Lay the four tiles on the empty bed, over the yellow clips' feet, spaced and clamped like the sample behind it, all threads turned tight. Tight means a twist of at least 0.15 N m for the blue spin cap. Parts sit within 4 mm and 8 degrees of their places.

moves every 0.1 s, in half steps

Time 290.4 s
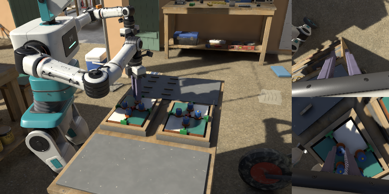C528 R487646522500600500545500411024e456592455 L476633645500600500564500577029e412576682

R502500501503536499500
R502500501500536500500
R502500501500536500500
R502500501500536500500
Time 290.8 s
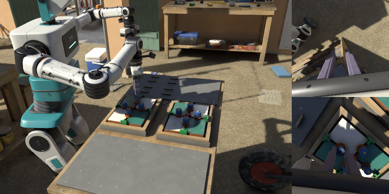C528 R487646522499600500520501402024e456593455 L476633645500600500564500577029e412576682

R502500501501536498500
R502500501501536498500
R502500501501536498500
R502500501500536500500e499496497
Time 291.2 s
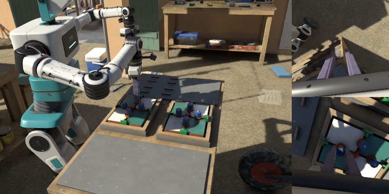C528 R487646522500600501488501401024e456594455 L476633645500600500564500577029e412576682

R502500501500536500500e500486493
R502500501501538498500e501478494
R502500501501538498500
R502500501500536500500
